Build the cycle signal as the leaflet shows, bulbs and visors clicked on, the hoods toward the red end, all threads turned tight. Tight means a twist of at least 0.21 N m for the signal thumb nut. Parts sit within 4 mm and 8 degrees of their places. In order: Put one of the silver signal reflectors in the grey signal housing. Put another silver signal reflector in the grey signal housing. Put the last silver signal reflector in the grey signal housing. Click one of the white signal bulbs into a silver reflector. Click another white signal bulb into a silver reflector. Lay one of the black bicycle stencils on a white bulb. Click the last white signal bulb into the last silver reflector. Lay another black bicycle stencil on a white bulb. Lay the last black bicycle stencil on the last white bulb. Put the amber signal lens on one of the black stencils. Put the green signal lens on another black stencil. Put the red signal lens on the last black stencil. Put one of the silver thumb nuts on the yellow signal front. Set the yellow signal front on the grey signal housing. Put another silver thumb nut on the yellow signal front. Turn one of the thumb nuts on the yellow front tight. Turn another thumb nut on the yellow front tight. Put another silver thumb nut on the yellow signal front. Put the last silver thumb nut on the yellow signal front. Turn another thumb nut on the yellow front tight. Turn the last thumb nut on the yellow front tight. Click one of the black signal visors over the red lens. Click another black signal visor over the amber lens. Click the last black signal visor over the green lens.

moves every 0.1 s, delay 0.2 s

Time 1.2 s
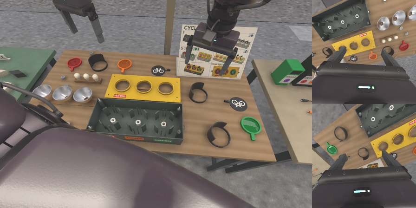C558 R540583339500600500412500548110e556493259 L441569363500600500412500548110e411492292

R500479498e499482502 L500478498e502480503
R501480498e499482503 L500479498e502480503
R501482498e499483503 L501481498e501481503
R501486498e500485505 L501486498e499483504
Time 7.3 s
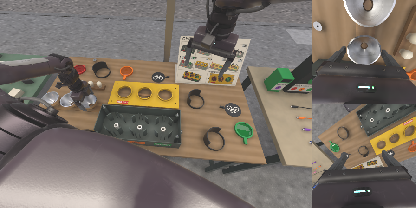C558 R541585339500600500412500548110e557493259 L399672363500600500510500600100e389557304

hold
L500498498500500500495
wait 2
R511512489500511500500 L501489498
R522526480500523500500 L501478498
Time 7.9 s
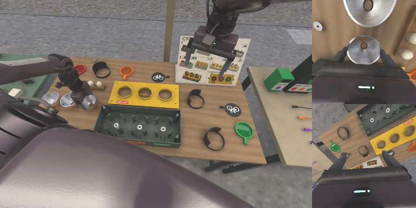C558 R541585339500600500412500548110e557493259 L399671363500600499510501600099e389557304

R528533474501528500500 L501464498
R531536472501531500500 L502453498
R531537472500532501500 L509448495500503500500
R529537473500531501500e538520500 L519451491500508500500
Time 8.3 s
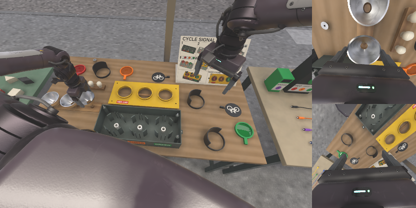C558 R552599329500600500439500579110e571496258 L399657363500600500510500600099e387545302

R529537473500531500500e544528499 L532463487500513500500
R529537473500532500500e549537497 L543476483500518500500
R530537473500532500500e549543493 L550488481500520500500
R530536473500531499500e542541490 L552496481500521500500
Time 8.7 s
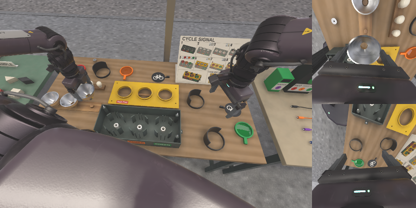C558 R564616317499600500484499599110e592507256 L413640358500600500529500596099e387533299

R527533474500528499500e534538488 L552500480500521500500
R523528478500524500500e525530488 L552501480500521499500
R513516486500514500500e512516493 L552501480500521499500
R503504495 L549501480500520500500
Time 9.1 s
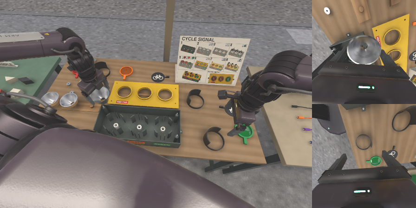C558 R576631307500600500528500596110e607524250 L435640350500600500558500581099e386542302

R499500499500500500500 L538501485500516500500e514542516
L528501490500511500500e513517516
L524500491500509500500e512505516
L523500490500509500500e513503516
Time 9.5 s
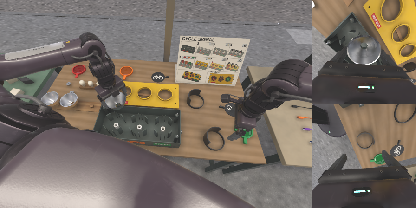C558 R577632306500600500531500595110e608525249 L453641343500600500577500564099e391558308

L527499489500511500500e515503518
L536500486500514500500e523503525
L543500484500517500500e530502530
L548500483500519500500e536501532
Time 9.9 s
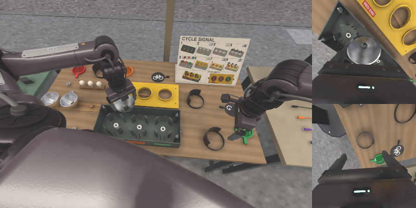C558 R577632306500600500531500595110e608525249 L466641338500600500587500550099e398559317

R501499499 L552501481500521500500e544500533
L553502480500521499500e550497531
L552504479500521499500e555492528
L550512480500520500500e557491524
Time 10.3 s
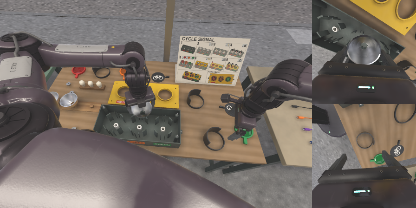C558 R577632306500600500531500595110e608525249 L488642330500600500598500520099e417558330

L545522483500518500500e558495517
L532535488500513499500e543505509
L519544493501508499500
L507539496
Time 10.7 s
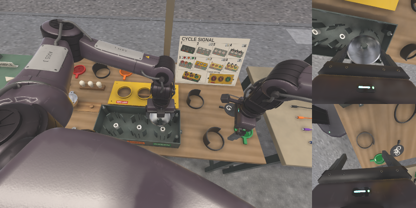C558 R576632306500600500531500595110e607525249 L506652323499600500600501493099e440557338

L500528498
L498515499
hold
L500499499
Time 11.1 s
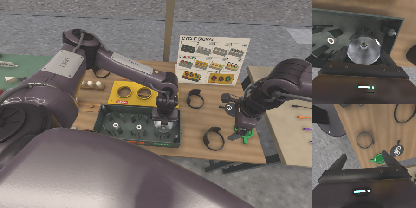C558 R576632306500600500531500595110e608524249 L509665322500600501600500490099e444563337

hold
hold
hold
R499499498
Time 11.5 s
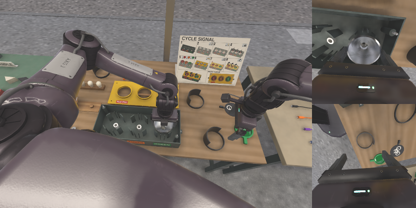C558 R576632306500600500531500595110e608524249 L509665322500600501600500490099e444563337

L499500500
hold
hold
hold
hold
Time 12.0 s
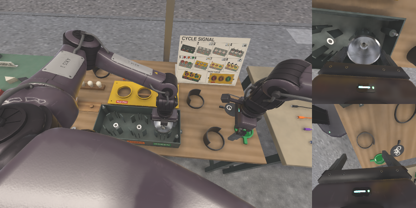C558 R576632306500600500531500595110e608524249 L509665322500600501600500491099e444563337

L499500498
L499501498
L499503499
L500505499
L500505499
L499505499
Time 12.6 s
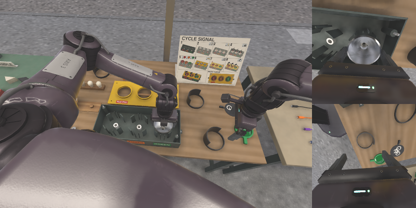C558 R576632306500600500531500595110e608524249 L508667322500600501600500491099e444564337

L499505499
L500504499
L500504499
L500505499
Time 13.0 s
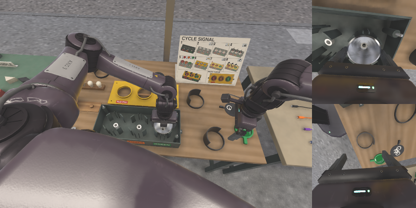C558 R576632306500600500531500595110e608524249 L508670322500600501600500490099e445565337

L500505499
L499505499
hold
L499499499
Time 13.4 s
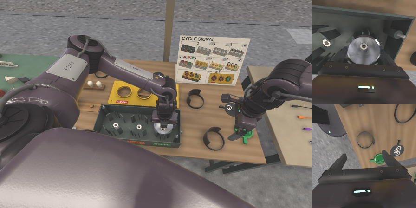C558 R576632306500600500531500595110e608524249 L509671322500600501600500491099e445566336

hold
hold
hold
hold
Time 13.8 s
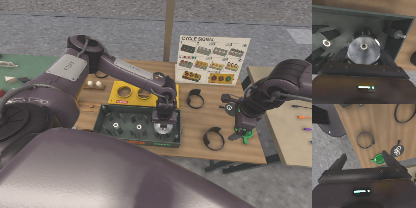C558 R576632305500600500531500595110e608524249 L508671322500600501600500491099e445566336

hold
L500499499500500500511
hold
hold
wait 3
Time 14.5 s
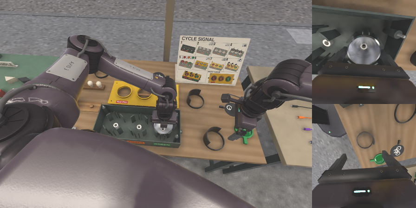C558 R576632306500600500531500595110e608524249 L509671322500600500600500491110e445566336

L499495499
L498482499
L492471501
L477470506500498500500
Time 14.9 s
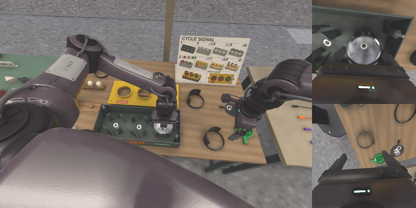C558 R576632305500600500531500595110e608524249 L508668322500600501600500490110e444565337

L461476511500496500500
L450488513500495500500
L446498515499494500500
L445501516499494500500
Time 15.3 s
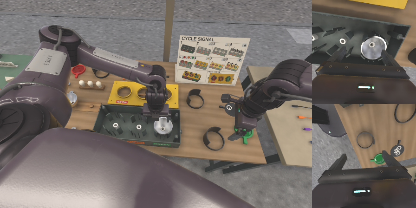C558 R576632305500600500531500595110e608524249 L493658327500600501600500496110e426558334

L445501515500494500500e454490475
L446501515500494501500
L447500515500494501500
L446500515500494500500
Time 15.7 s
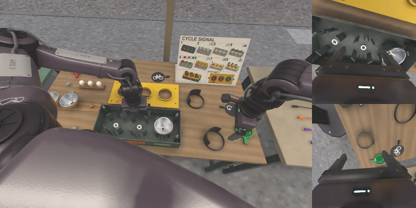C558 R576632306500600500531500595110e608524249 L469659335500600500600500505110e405555323

L446500515500495500500
L446501514500495501500
L446500515501494500500
L446500515501494500500
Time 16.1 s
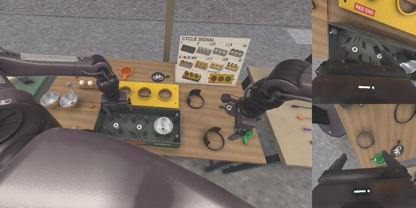C558 R577632306500600500531500595110e608524249 L445659343500600499599500514110e391552309

L446500515500494501500
L447500515500494501500
L447500515500494500500
L447500515500494500500
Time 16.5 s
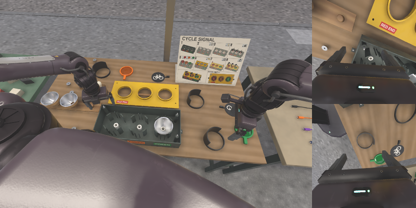C558 R577632306500600500531500595110e609524249 L421660350500600500597500523110e385550299

L446500514500494500500e499502496
L446499515500495500500
L447499515501495501500
L447500515501494501500
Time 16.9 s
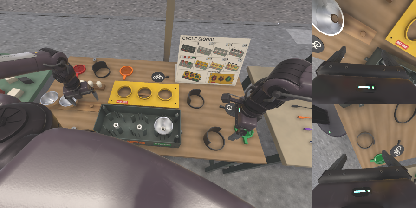C558 R577631306500600500531500595110e609524249 L396659358501600499595500531110e383549297

L449500514500494500500
L453499513500495500500
L464499510500496501500
L482499504
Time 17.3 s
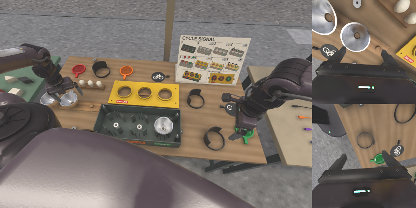C558 R577631306500600500531500595110e609524248 L374660365501600499592499539110e387551302

L496498500
hold
L501498498
hold
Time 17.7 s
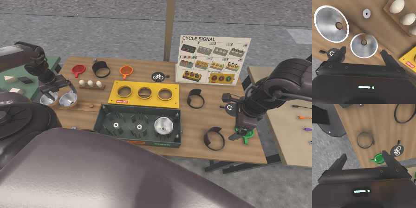C558 R577631305500600500531500595110e609524248 L369660367500600499591500541110e388552305

hold
L501500498
hold
hold
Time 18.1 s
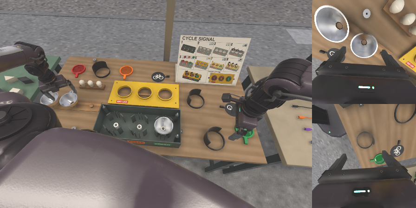C558 R577631306500600500531500595110e609524248 L369660367500600499591500541110e388552304

L501513497501500500500
L501526497
L501525498
L501517499
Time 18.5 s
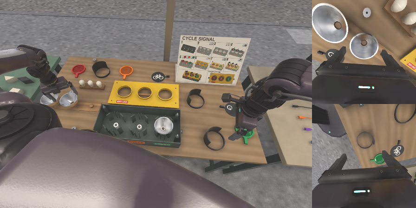C558 R577631306500600500531500595110e609524249 L369666366500600500591500541110e389554307

L501507499
L500500498
hold
L500498498501500500485
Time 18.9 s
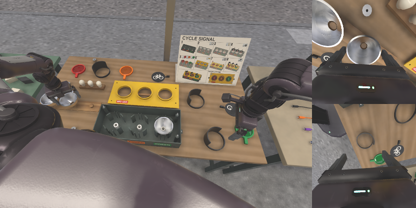C558 R577631305500600500531500595110e609524248 L369671366500600500591500541110e391555308

L501499499
hold
hold
hold
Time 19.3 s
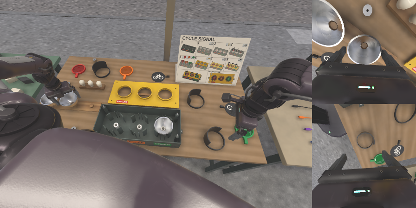C558 R577631306500600500531500595110e609524248 L370671366500600501591500541106e391555308

hold
hold
L500498498500500500496
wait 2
L501499499
L501494499
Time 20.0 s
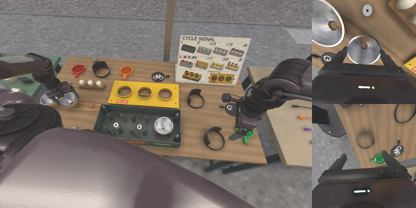C558 R577631306500600500531500595110e609524248 L369671366500600500591500541099e391555308

L501484498
L504472497
L511461494500501500500
L523459489500503500500
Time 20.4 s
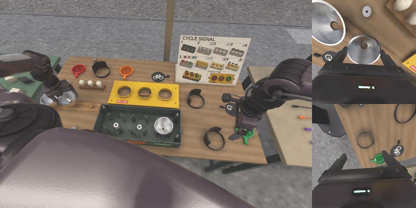C558 R577631305500600500531500595110e609524248 L370664366500600501591500541099e388552304

L537465484499505500500
L547474482499506500500
L551483481500507500500
L553489480500508499500e496500490
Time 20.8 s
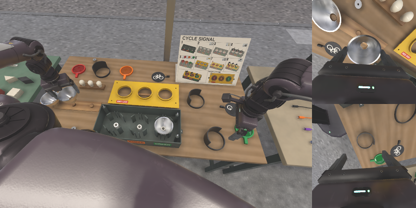C558 R577631306500600500531500595110e609524249 L385649360499600501594500535099e382547293

L553491480499507499500e498503495
L553492479499507500500
L553492478500508500500
L554491479500507499500
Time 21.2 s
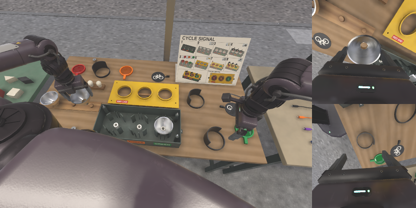C558 R577631306500600500531500595110e609524249 L408645351499600500597501523099e380547289

L553492479499507499500
L553492480500508500500
L553492480500508500500
L553492480500507500500
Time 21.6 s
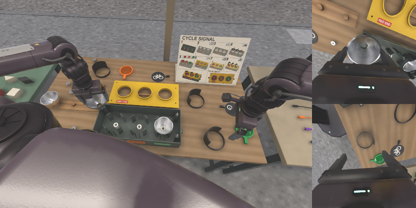C558 R577631306500600500531500595110e608524249 L431641342500600500599500512099e382547294

L553492479500507500500
L553493479500507499500
L553497479499507499500e528507540
L550508481500507500500e535508542
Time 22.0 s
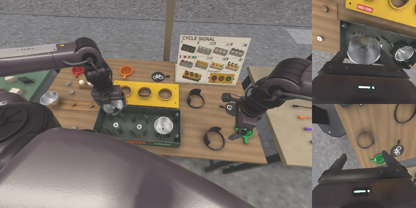C558 R577631306500600500531500595110e608524249 L455638333500600501600500501099e389551307

L545521484500507500500e540512539
L534535487500505500500
L517547492
L505546496500501499500
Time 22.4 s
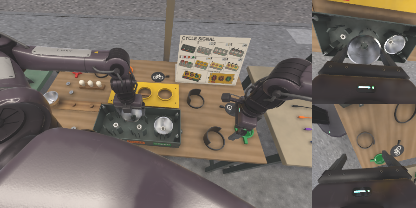C558 R576631306500600500531500595110e608524249 L474648326499600500600501491099e405556323

L499536498
L498522499
L499509499
hold
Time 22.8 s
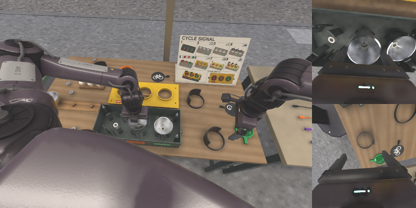C558 R576631306500600500531500595110e608524248 L475664325500600500599500490099e409562324

hold
hold
hold
hold
L500498499
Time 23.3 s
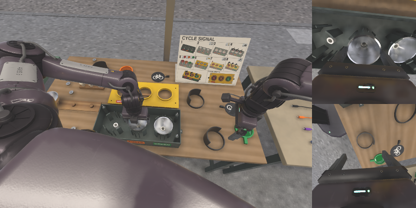C558 R576631306500600500531500595110e608524249 L475665325500600500599500490099e409563324

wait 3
L500499500
hold
hold
L501500499
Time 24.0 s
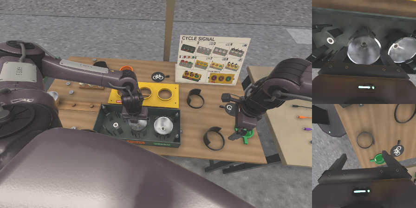C558 R576631306500600500531500595110e608524249 L475664326500600500599500490099e409562324

L501502499
L500503499
L500504499
L500505499
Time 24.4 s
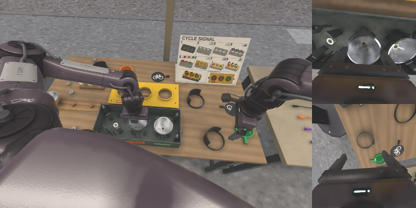C558 R576631306500600500531500595110e608524249 L475665326500600500599500490099e409563325

L500505499
L500504499
L500504499
L500505498
